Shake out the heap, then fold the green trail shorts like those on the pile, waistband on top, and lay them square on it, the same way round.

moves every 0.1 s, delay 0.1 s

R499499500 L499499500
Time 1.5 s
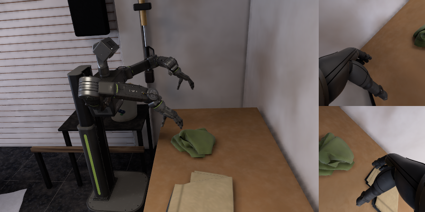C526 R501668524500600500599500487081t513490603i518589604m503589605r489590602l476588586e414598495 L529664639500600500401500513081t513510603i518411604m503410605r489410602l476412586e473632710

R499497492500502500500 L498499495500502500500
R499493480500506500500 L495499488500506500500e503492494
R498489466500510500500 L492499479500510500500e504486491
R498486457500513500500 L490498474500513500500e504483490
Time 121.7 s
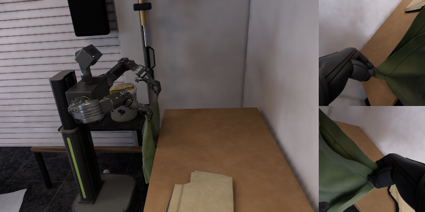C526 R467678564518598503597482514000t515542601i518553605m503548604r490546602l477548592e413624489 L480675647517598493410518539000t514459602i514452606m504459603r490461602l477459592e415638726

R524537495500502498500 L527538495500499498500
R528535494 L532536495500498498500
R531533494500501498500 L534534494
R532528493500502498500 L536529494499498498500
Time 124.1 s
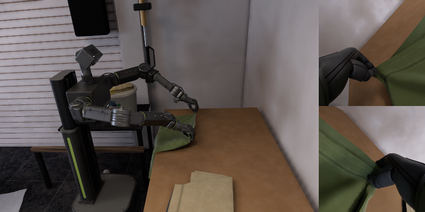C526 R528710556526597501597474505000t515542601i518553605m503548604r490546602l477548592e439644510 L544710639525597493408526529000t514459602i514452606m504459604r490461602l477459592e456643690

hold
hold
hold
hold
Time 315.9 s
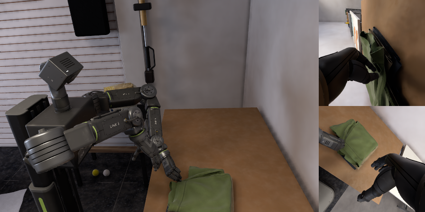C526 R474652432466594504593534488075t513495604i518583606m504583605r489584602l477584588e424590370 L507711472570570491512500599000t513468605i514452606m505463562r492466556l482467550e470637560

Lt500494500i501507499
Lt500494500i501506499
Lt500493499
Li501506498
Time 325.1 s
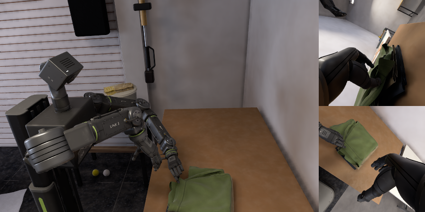C526 R474652432466594504593534488075t513495604i518583606m504583605r489584602l477584588e424590370 L505711469536574443510557581018t513482604i513440605m505464562r491466555l482467550e456662570

L499500502t500497500i500504500l500500501
L500500503t500498501i500503501m500500501r500500501l500500501
L500500503t500494500i500504500
L500500503t500491500i500505500
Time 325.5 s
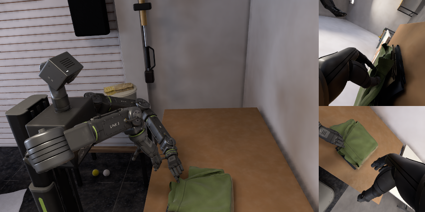C526 R474652432466594504593534488075t513495604i518583606m504583605r489584602l477584588e424590370 L505712470536574443510557581012t513479604i513444606m505463562r492466555l482467550e456662570

L499501503t500496500i500506500
L499501503t500496500i500505500
L500501503t500496500i501506500
Li501506500
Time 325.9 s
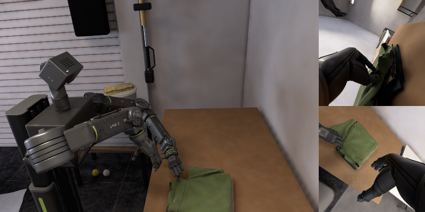C526 R474652432466594504593534488075t513495604i518583606m504583605r489584602l477584588e424590370 L505712471536574443510557581003t513472604i513450606m505464562r492466556l482467550e455662570

Lt500496500i501506499
Lt500496500i501507499
Lt500495500i501506499
Lt500494500
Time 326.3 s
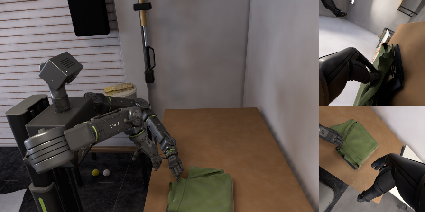C526 R474652432466594504593534488075t513495604i518583606m504583605r489584602l477584588e424590370 L505712471536574443510557581000t513469605i514455606m505464562r492466556l482467550e455663570

Lt500493500i501507498
Lt500494498i500506498
Lt500489496i501511496m500500499r500500499l501500499
Lt502483494i503517493m500500497r500500497l501500498
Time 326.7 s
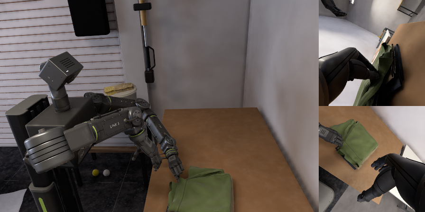C526 R474652432466594504593534488075t513495604i518583606m504583605r489584602l477584588e424590370 L505712471536574443510557581000t512469606i514456606m505464562r492466556l482467550e455663570

L499497501t502480493i503516493
L498494501m500500497l501500498
L498492501i503517493m500500497r500500498l501500498
L497492501r500500498
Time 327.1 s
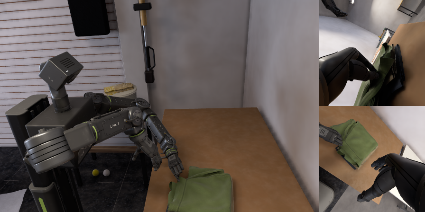C526 R474652432466594504593534488075t513495604i518583606m504583605r489584602l477584588e424590370 L505711471536574443510557581000t512468606i514456606m505463559r492466553l483467548e455662571

L497492501m500500497r500500498l500500498
L496493501r500500498l500500498
L494493502m500500498r500500498
L492495502m500500498r500500498l500500498
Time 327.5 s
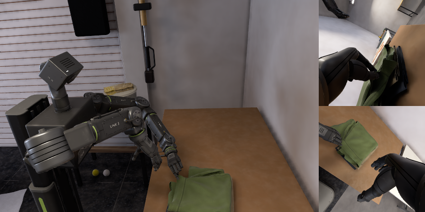C526 R474652432466594504593534488075t513495604i518583606m504583605r489584602l477584588e424590370 L504709471536574443510557581000t513468606i514457606m505463555r492466550l482467545e455660572

L490496503r500499498
L489497502m500499498l500499499
L489499503l500499499
L489502503r500499499
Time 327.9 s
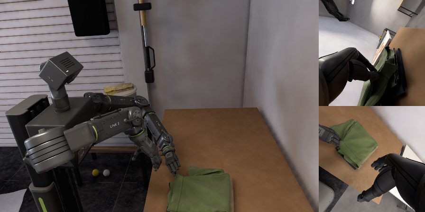C526 R474652432466594504593534488075t513495604i518583606m504583605r489584602l477584588e424590370 L501708472536574443510557581000t513468606i514456606m505463553r492466548l482467544e454660574

L491505502l500499499
L492506502
L495506501r499499499
L496506501l500499500
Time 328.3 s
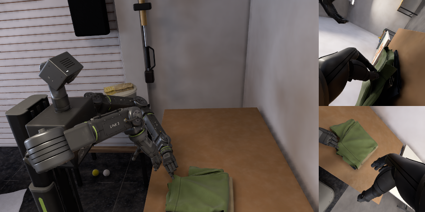C526 R474652432466594504593534488075t513495604i518583606m504583605r489584602l477584588e424590370 L499709473536574443510557581000t513468606i514456606m505462553r492465547l482465543e452661575

L497506500
L498506500
hold
hold
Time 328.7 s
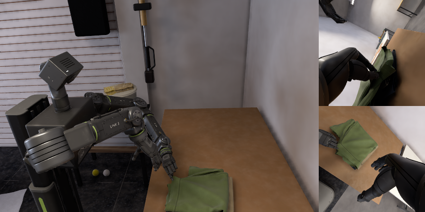C526 R474652432466594504593534488075t513495604i518583606m504583605r489584602l477584588e424590370 L498712473536574443510557581000t513468606i514456606m505462553r491464547l482465543e451663575

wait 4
L499498500t501484494i502514494m500500501r500500501
L499496501t501489497i501509497m500501504r500501503l501501503
L499494506t500500498i499497499m500501507r500502507l501502505
L499492512t500498499i499499500m500499506r500501505l501502506
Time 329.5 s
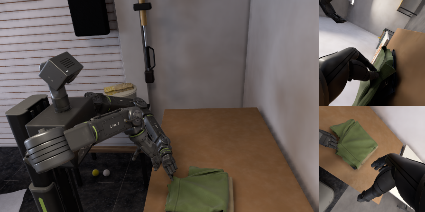C526 R474652432466594504593534488075t513495604i518583606m504583605r489584602l477584588e424590370 L498711473536574443510557581000t513468606i515456606m505463554r491465548l482465544e451663575

L499490514t500504499i499494499m500500505
L499488514t500501499i499497499m500500503r500500502l500501502
L499487511t500507499i499492498l500500501
L498486510t500502500i499497500m500500501
